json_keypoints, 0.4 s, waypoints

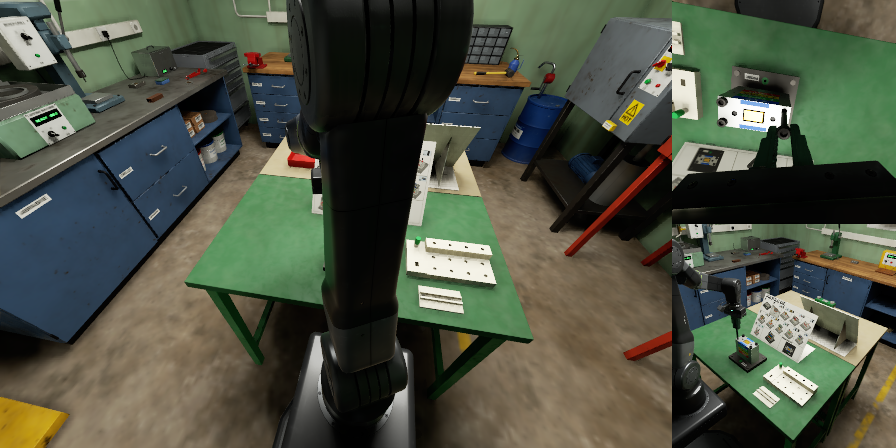R 426 114 1078, 2 -1 -100, -26 97 -1, 15. Base. Camera -90 15 1538, 70 13 -70, 18 -98 0
{"arm": {"points": [423.7, 115.1, 1197.8, 430.5, 97.0, 1078.0, 421.5, 131.1, 1077.6]}, "base": [0.0, 0.0, 0.000]}

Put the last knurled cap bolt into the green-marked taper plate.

{"arm": {"points": [423.9, 114.8, 1149.2, 428.8, 104.1, 1029.4, 423.7, 123.4, 1029.1]}}
